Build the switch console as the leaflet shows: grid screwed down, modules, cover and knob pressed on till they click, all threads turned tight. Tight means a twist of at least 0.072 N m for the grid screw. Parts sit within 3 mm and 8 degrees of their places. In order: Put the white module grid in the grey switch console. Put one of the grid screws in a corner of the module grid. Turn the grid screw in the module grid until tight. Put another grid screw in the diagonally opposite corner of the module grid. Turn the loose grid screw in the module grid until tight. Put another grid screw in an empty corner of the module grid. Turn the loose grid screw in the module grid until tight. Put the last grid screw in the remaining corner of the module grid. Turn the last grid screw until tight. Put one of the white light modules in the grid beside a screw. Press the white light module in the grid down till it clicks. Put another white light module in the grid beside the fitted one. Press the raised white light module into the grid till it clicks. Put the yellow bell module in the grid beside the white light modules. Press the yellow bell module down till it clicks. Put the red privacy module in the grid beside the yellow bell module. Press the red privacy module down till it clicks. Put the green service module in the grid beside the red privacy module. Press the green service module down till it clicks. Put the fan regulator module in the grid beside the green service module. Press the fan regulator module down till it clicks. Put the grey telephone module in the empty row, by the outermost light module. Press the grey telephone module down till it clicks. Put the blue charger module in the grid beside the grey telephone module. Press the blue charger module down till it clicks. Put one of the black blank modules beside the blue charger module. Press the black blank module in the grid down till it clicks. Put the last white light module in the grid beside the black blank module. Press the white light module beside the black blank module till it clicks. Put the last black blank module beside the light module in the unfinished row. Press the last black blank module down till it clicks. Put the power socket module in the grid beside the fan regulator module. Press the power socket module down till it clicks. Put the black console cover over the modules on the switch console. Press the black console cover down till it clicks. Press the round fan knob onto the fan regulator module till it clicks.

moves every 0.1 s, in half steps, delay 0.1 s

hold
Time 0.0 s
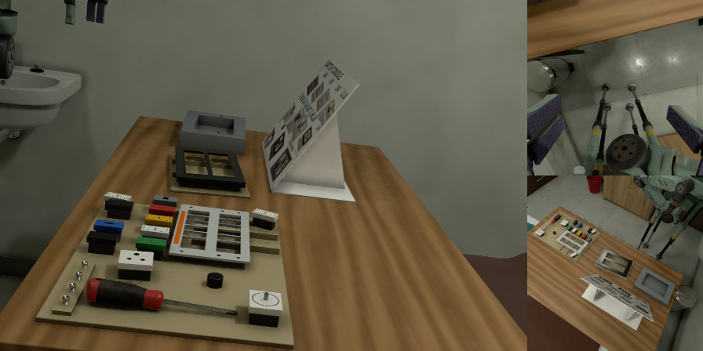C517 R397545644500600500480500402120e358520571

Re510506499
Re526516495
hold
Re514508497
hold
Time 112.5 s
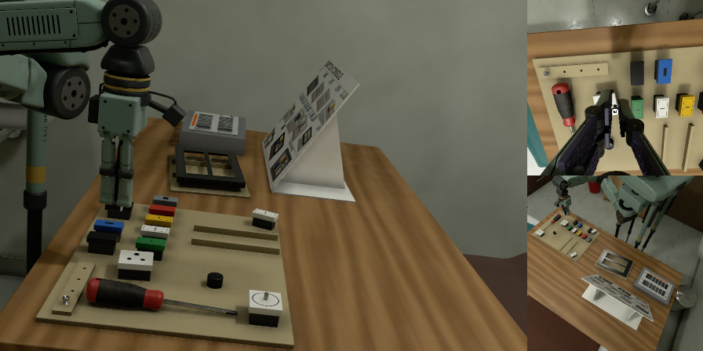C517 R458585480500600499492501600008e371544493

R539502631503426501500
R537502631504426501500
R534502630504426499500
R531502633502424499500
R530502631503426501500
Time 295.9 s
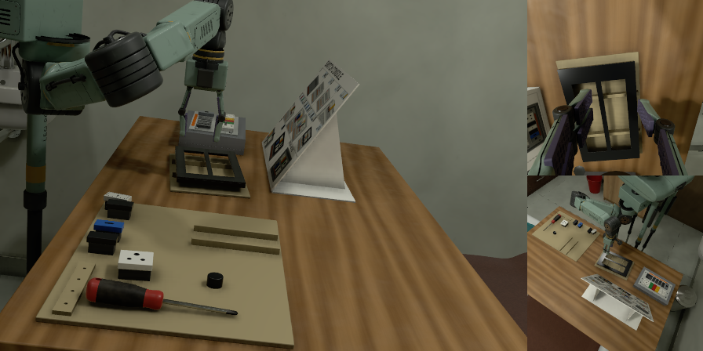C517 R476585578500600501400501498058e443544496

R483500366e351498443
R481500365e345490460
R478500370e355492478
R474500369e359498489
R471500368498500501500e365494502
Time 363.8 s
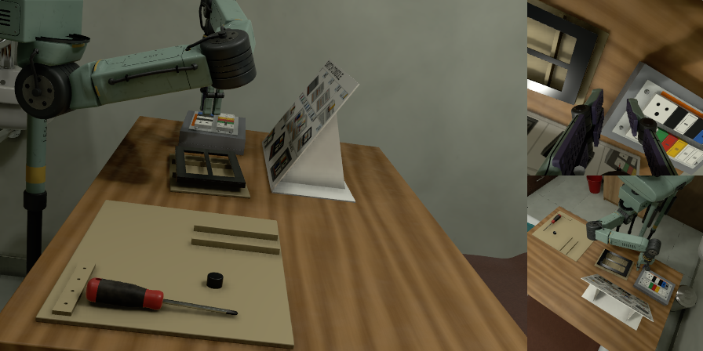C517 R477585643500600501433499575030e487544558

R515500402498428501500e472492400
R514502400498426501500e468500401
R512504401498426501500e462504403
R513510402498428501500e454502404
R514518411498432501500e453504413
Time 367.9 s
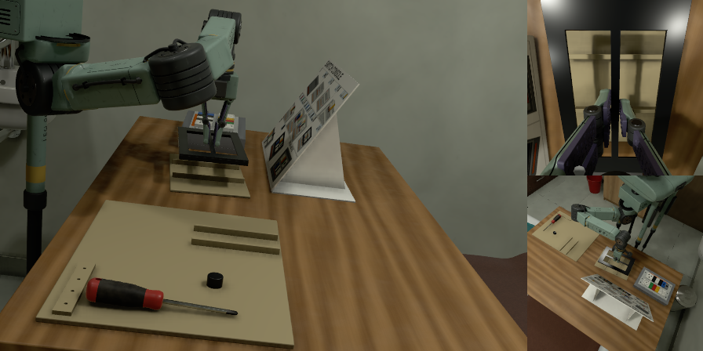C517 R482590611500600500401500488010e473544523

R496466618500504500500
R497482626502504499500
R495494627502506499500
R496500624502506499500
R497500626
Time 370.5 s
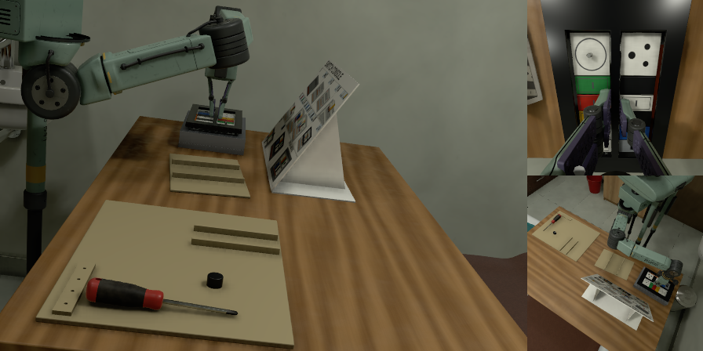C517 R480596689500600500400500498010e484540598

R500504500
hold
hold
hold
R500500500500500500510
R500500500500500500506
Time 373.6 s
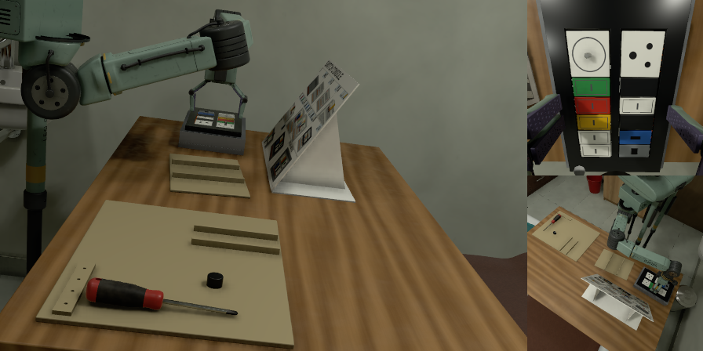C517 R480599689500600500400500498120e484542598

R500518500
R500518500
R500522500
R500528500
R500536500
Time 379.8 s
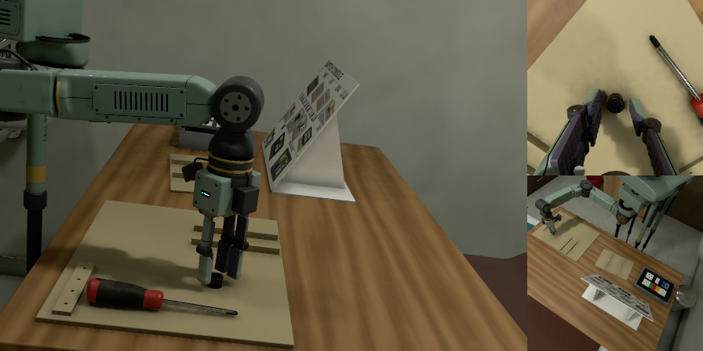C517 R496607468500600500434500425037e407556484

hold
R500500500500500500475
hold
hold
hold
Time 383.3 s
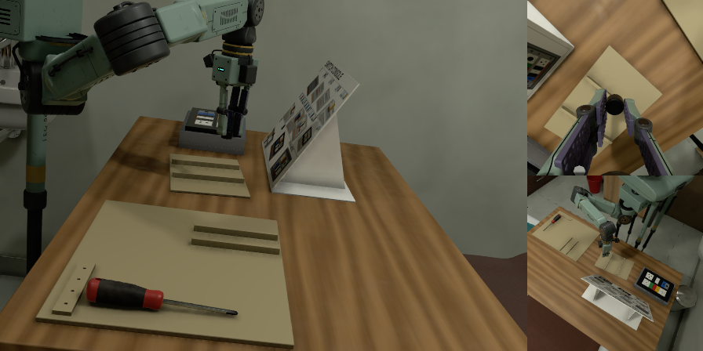C517 R491581593500600499434499425022e457534511

R494500631e594510595
R494500629e581504601
R495500633e567490610
R496500630e564506613
R494500629e558514620
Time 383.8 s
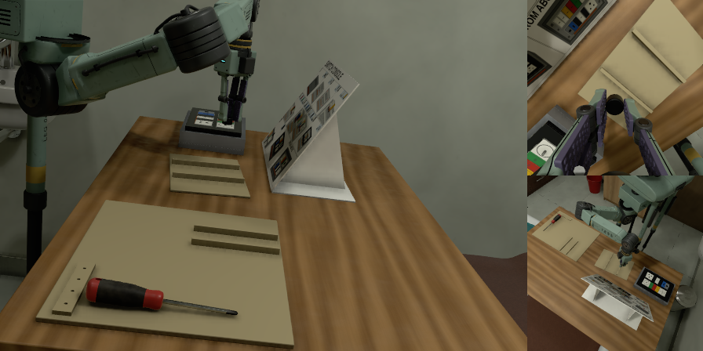C517 R489581627500600499434499425022e477534539

R494502631e544506620
R496500630
R497502628
R498510617
R497516601504500499500
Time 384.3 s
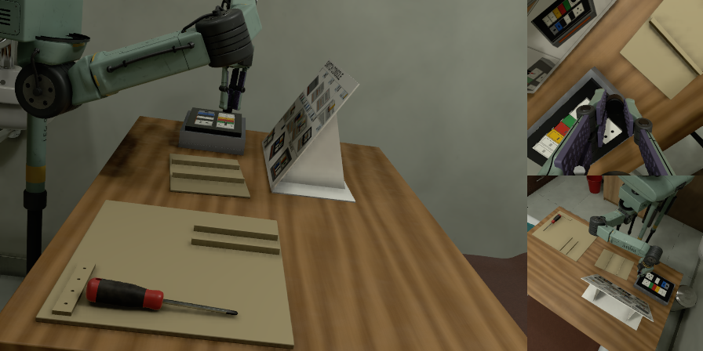C517 R488582660499600498434498425022e485534572

R499524577
R500530555
R502530531
R502524512
hold
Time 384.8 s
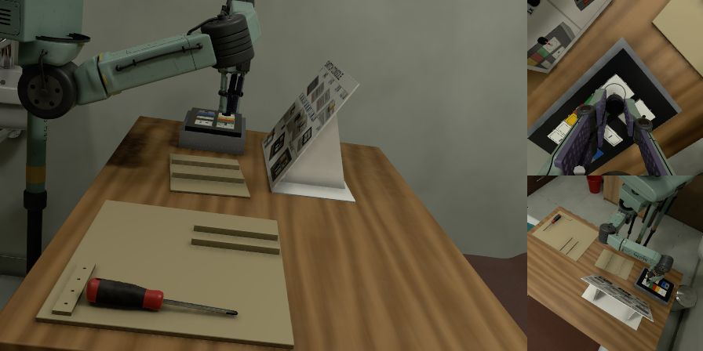C517 R487589673500600500434500425022e486537584

hold
R502500499
hold
R500502500
R499508498
R499514498
R501514497
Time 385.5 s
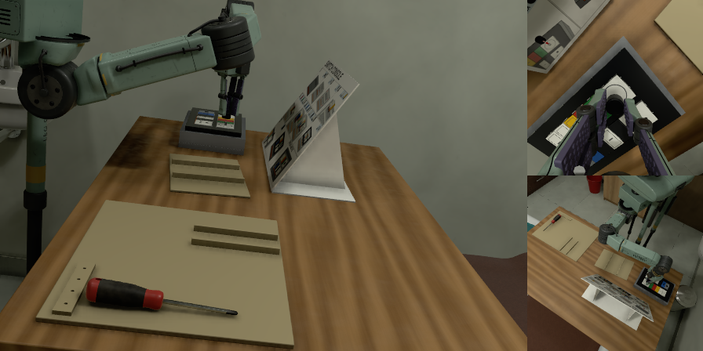C517 R487590673500600500434500425022e486538583

R500512500
R500510500
R500510500
R500508500
R500508500
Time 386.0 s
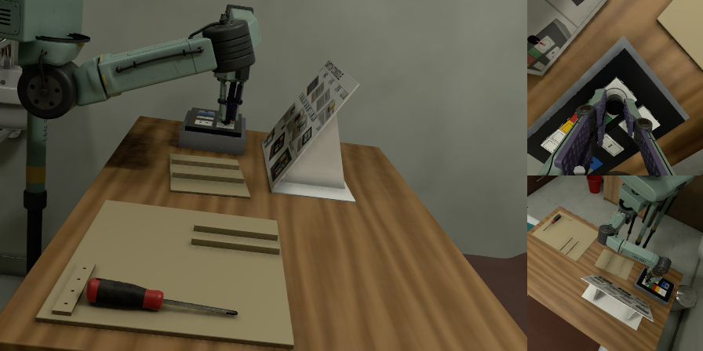C517 R488593673500600500434500425022e487540583

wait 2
R500500500
hold
R500502500
R500506500
R500512500
R500518500
R500520500
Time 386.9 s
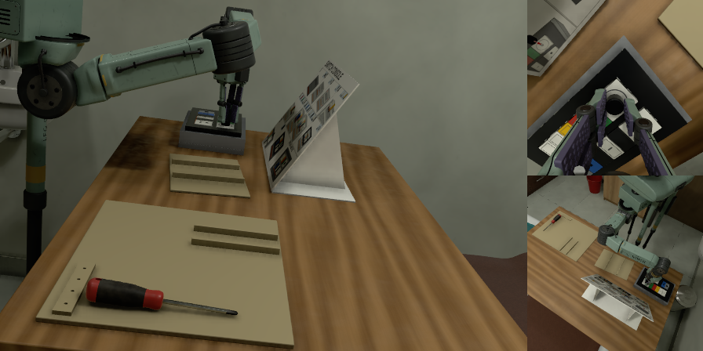C517 R488594673500600500434500425022e487540583

R500520500
hold
R500508500
R500500500
R500498500
hold
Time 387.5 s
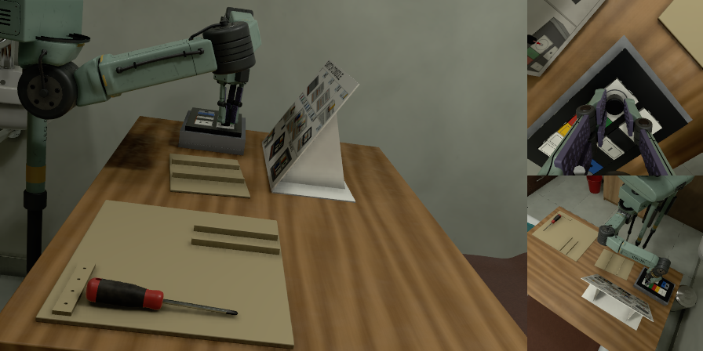C517 R488595673500600500434500425022e487540583

hold
R499496498500500500518
hold
hold
R500498500
hold
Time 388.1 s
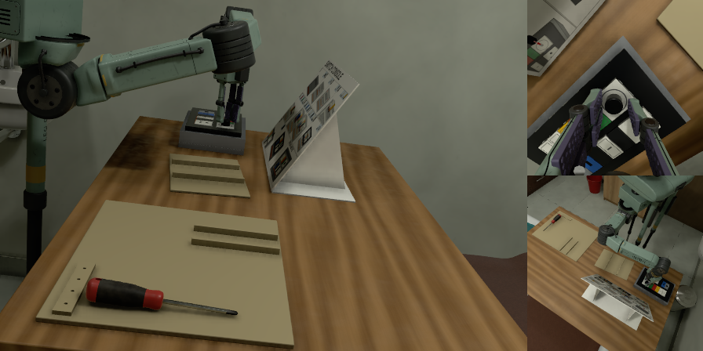C517 R487594673500600500434500425040e487540583

hold
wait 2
R500484500
R500462500500500500540
R500436500500500500540
R497416497500500500540
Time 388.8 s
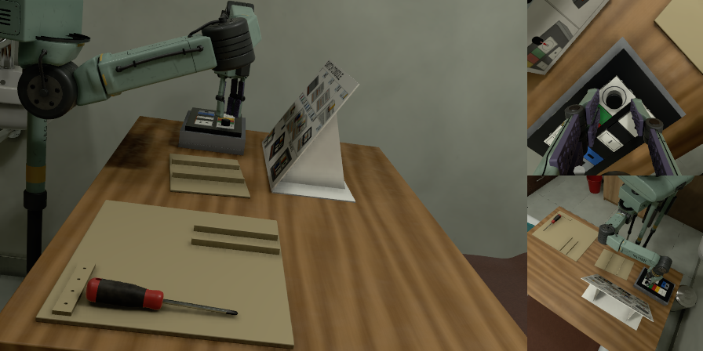C517 R488587673500600500434500425043e485537583

R489400487500500500540
R478394474499500498540
R460410452499500498540e487468469
R444436437500500500540e498492452
R439468428499502503540e501500442
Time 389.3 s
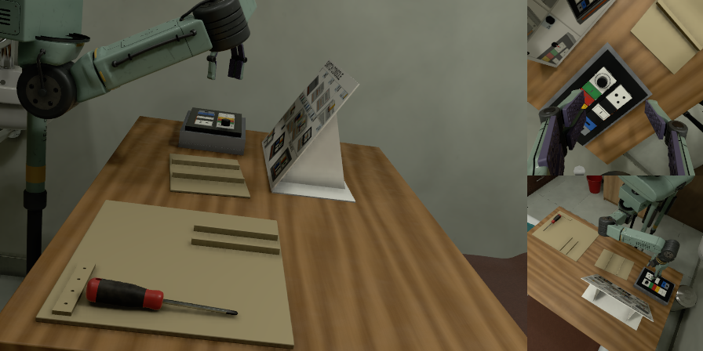C517 R479563664501600501434501425085e482528577

R442490429498502501535
R450500441498500501500
R460502452
R471504465
R482504479
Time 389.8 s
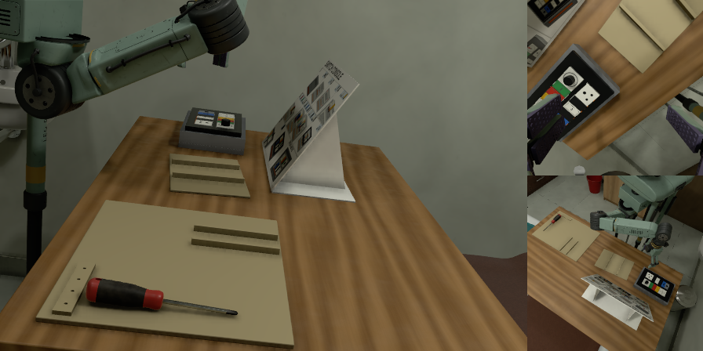C517 R468561649501600501434501425120e481527564

R492502490
hold
hold
R500500500
hold
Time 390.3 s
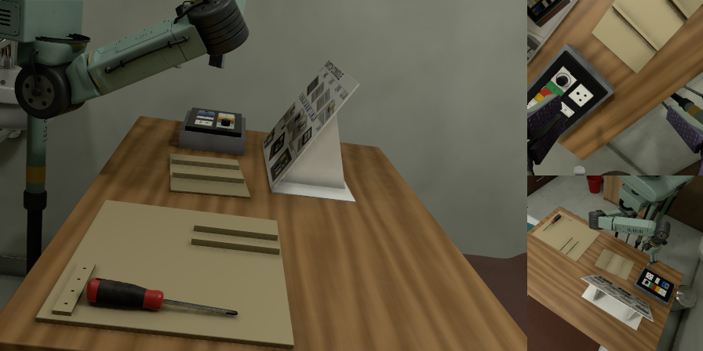C517 R467562648500600500434500425120e481527563

hold
hold
hold
hold
hold
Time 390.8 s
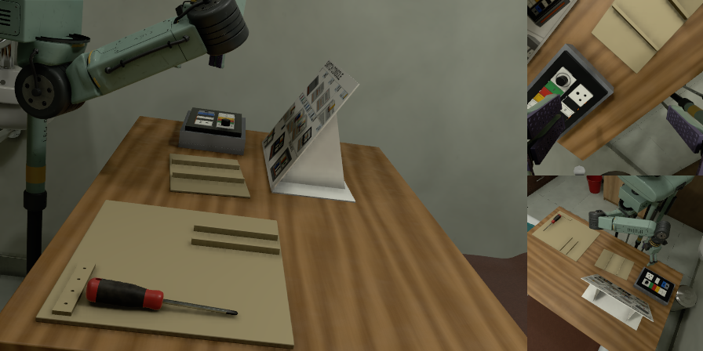C517 R467562648500600500434500425120e481527563

done
